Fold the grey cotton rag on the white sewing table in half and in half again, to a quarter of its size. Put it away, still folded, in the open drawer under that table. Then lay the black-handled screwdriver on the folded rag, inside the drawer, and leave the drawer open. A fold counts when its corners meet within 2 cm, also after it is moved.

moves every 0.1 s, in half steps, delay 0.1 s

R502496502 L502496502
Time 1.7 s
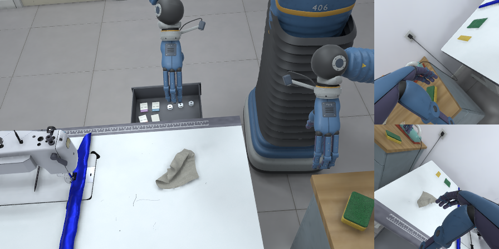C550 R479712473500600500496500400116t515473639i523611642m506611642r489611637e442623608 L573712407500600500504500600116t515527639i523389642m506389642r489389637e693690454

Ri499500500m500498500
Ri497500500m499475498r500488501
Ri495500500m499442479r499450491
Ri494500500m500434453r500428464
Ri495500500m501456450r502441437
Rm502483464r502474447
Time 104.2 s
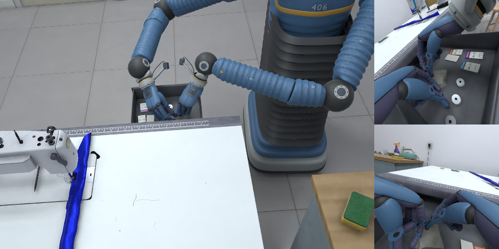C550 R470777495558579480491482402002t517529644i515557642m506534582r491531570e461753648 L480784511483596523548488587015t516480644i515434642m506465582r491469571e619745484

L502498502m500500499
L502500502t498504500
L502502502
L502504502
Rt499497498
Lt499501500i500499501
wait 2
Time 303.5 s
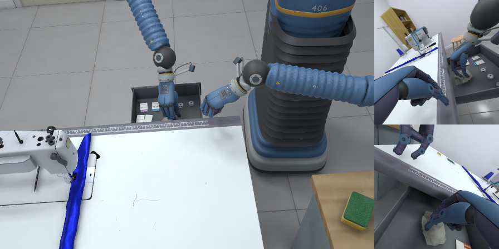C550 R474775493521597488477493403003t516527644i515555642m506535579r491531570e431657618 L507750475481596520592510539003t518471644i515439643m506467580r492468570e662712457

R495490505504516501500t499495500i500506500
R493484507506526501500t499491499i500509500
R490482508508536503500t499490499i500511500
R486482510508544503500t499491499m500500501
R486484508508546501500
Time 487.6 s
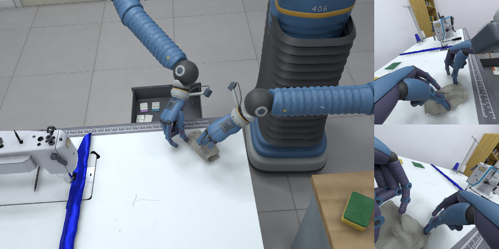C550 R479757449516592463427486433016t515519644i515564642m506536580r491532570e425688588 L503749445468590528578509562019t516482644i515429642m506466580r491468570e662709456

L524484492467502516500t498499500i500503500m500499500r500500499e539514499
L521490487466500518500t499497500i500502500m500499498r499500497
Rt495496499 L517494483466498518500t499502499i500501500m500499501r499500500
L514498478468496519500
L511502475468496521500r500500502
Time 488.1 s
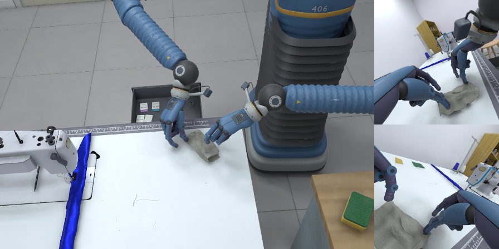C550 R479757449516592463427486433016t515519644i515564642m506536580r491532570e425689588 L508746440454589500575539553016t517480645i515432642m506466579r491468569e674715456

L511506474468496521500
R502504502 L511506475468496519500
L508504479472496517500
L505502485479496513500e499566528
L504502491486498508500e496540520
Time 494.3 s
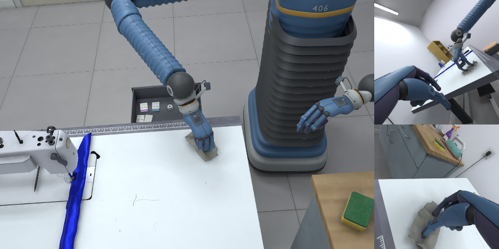C550 R497758445500600504550503413023t516512644i515565642m506535580r491532570e426686569 L578734438444581481573559535017t517481644i515433642m506466580r491468570e747703473

Rt499505500i500496500
R502504502t499505500i500496500
Rt499505500i500496500
Rt499505500i500496500
Rt499505500i500496500
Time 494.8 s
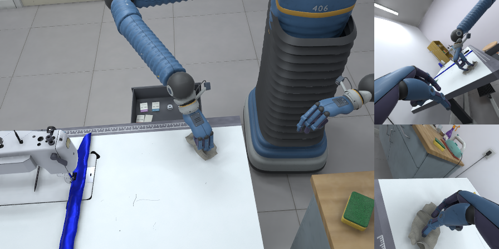C550 R497757445500600504550504413018t516514644i515559642m506535580r491532570e426686569 L578734438444581481573559535017t517481644i515433642m506466580r491468570e747702473

Rt499505500i500496500
Ri500496500
Rt499505500i500496500
Ri500496500
Ri500496500
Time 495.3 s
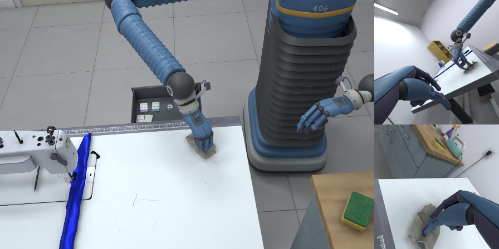C550 R497757445500600504550504413014t516515644i515554642m506535580r491532570e426686569 L578734438444581481573559535017t517481644i515433642m506466580r491468570e747703473

R504502503t499500500i500495500
Ri500495500
R502504502i500495500
Ri500495500
Rt499500500i500495500
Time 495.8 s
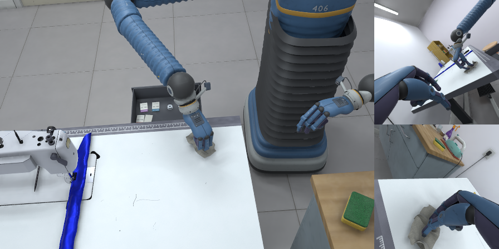C550 R498757445500600504550504413012t516514644i515547642m506535580r491532570e426686568 L578734438444581481573559535017t517481644i515433642m506466580r491468570e747703473

Ri500495500 Lm500499501
Rt499506501i501496498
Rt499513501i501492496m500499496r500500496
Rt499517501i502489494m500500496 Lm500500501
Rm500500496r500500496
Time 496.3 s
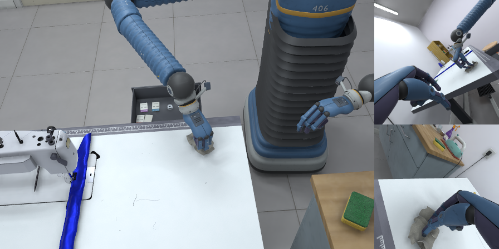C550 R497757445500600504550504413006t516516645i516538640m506536579r491532568e426686569 L578734438444581481573559535017t517481644i515433642m506466581r491468570e747703473

Rt500515501m500500496r500501496
hold
Rm501500496r500501497
Rm501500496r500501497
Rr500501497
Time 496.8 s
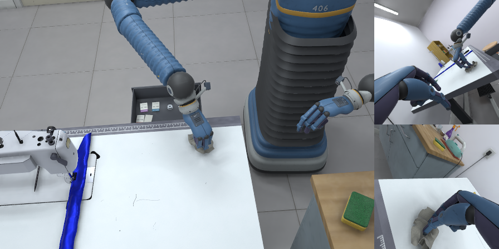C550 R497757445499600504550504413004t516518645i516537639m506536576r491533562e426686569 L578734438444581481573559535017t517481644i515433642m506466581r491468570e747703473

R502494502500502500500m500500496r500501497
R502486502500508500500r500501497
R504474501502516500500m500500496r500502498
R508458501506524501500t500513500m500500496
R512448500508530501500
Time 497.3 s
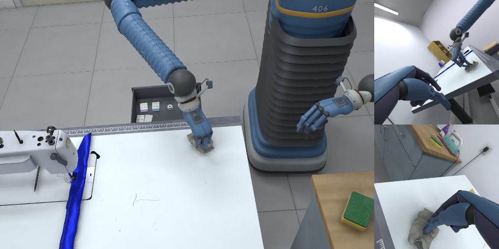C550 R498754445500600506542506410003t515520645i516538640m506537573r491535558e426686569 L578734437444581481573559535017t517481644i515433642m506466581r491468570e747703473

R514458499510536502500m500500496
R514474499510542500500
R514484499509548497500m501500496
R516488499509550497500
R518490499509550497500 Lm501500500
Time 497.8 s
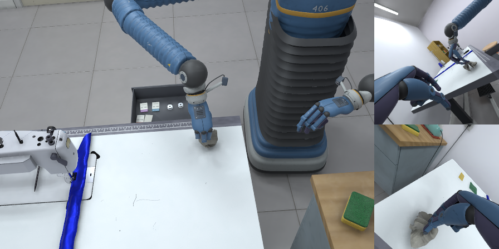C550 R501747445505599514506514401003t515520645i516538640m507538570r491536558e427684564 L578734437444581481573559535017t517481644i515433642m506466581r491468570e747702473

R518492499509550496500t500513500m500500497e509492463 Lt498503500m501500499
R520492500509548496500e509490463
R522492500509548497500i501491496e512492455 Lt498503499m500499500
R522496500509550497500i502491496e512494455 Lm500499500
R522496500509550497500
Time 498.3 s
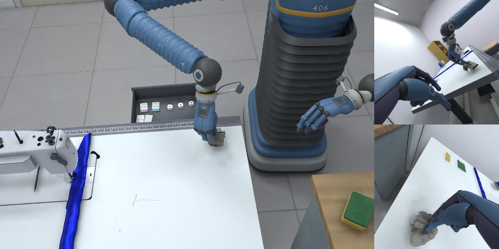C550 R507746445516597517463522410003t515521645i516539640m506538570r491536558e429682555 L579734438444581481573559535018t517482644i515433642m506466581r491468570e747702473

R520492500509550496500t501513500i502490495
R522494502511548496500
R520496502511548498500
R522496502509550497500e516490456 Lt499503499
R528496503509550496500
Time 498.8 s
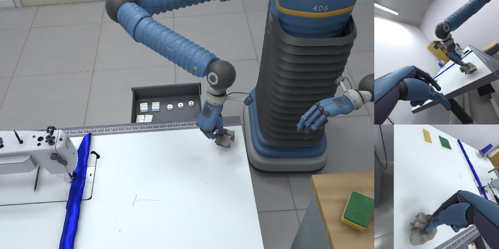C550 R512745445527595516428531438003t515521645i516539641m506538569r491536558e432682545 L578734438444581481573559535017t516482644i515433642m506466581r491468570e747702473

R538494503510546492500
R556498504509544485500t501513500 Lm500500501
R576502506507542481500
R588504506506540479500
R588506506506540477500e520506457
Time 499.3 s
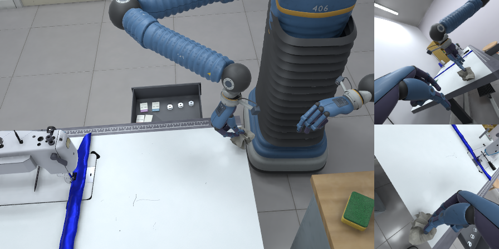C550 R528745445544589508414544475003t515521645i516539641m506539569r491536558e436681534 L578734438444581481573559535017t517481644i515433642m506466581r491468570e747702473

R576514506506534477500
R562522507506526479500
R542530505503514482500
R526528503501506486500
R512518502
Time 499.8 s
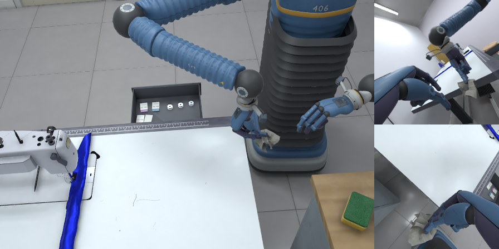C550 R545751445560580499420560497003t515521645i516539641m506539569r491536558e440684527 L578734438444581481573559535017t517481644i515433642m506466581r491468570e747702473

hold
hold
hold
R488506500
R472514499
R455512500
